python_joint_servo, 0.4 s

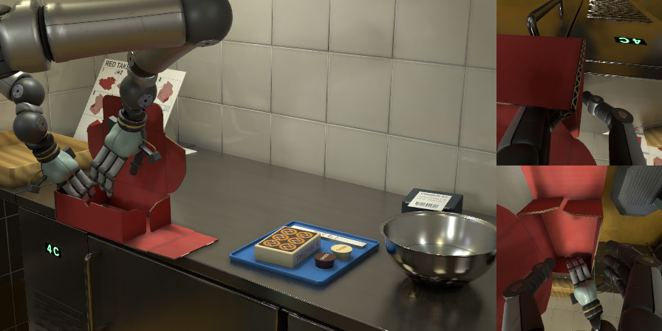R joints 100 41 -116 119 -43 -1 -22, 472 -61 140, 9 43 -90, -99 -8 -14, 76, tips 0 -48 145, 23 49 147, 0 46 146, -23 48 147. L joints 82 38 -116 117 -48 -46 66, 503 132 33, 48 -8 -87, 4 100 -8, 4, tips 0 11 143, 23 -11 145, 0 -10 145, -23 -9 145. Torso joints 823. Base. Camera -558 -1325 632, 73 63 -28, 65 -76 0
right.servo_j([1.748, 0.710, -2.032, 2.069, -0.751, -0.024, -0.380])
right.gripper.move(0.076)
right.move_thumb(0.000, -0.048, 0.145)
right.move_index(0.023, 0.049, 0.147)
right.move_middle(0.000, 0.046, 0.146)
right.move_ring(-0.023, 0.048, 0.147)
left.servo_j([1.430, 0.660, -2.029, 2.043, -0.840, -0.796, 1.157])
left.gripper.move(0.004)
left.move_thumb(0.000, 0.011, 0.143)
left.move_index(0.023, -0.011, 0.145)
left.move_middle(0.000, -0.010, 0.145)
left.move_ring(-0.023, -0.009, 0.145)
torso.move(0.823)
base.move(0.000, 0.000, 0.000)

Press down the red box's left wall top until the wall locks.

right.servo_j([1.760, 0.588, -2.014, 2.020, -0.813, -0.038, -0.320])
right.gripper.move(0.060)
right.move_thumb(0.000, -0.038, 0.145)
right.move_index(0.023, 0.041, 0.147)
right.move_middle(0.000, 0.038, 0.146)
right.move_ring(-0.023, 0.041, 0.147)
left.servo_j([1.429, 0.661, -2.030, 2.043, -0.836, -0.799, 1.154])
left.gripper.move(0.000)
left.move_thumb(0.000, -0.004, 0.135)
left.move_index(0.023, -0.005, 0.143)
left.move_middle(0.000, -0.001, 0.140)
left.move_ring(-0.023, 0.001, 0.140)
